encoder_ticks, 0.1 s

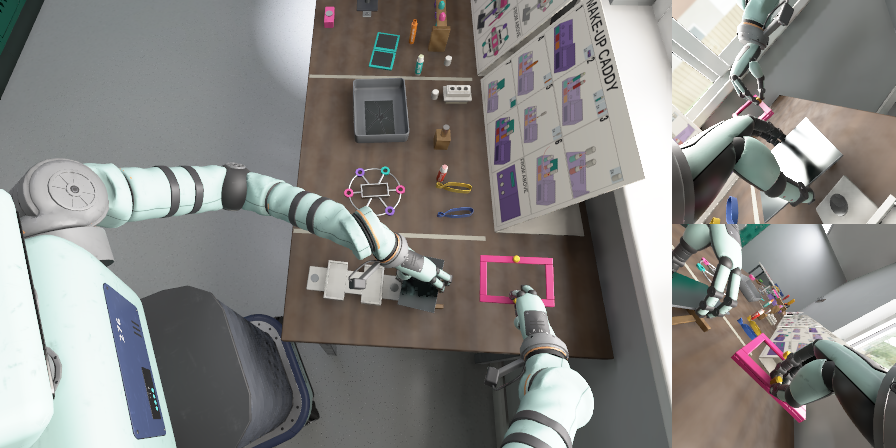R joints 101 41 -127 56 -130 -35 -113, 698 -127 101, 32 25 -91, 38 85 36, 1, tips 13 33 103, 22 49 107, 5 43 104. L joints 50 20 -38 92 50 -71 36, 566 -15 52, 13 -13 -98, -77 61 -19, 69, tips 13 1 105, 18 -79 106, 4 -80 105. Torso joints 201. Base. Camera 362 -134 850, 11 35 -93, 92 -39 -4
3195,2514,607,2690,567,1646,760,1,13,33,103,22,49,107,5,43,104,2613,2280,1616,3093,2613,1238,2460,69,13,1,105,18,-79,106,4,-80,105,201,0,0,2048

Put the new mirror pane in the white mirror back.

3195,2514,607,2690,567,1646,760,0,13,36,102,20,41,104,5,44,104,2571,2356,1605,3155,2680,1388,2269,53,13,-5,105,18,-75,106,4,-78,105,201,0,0,2048
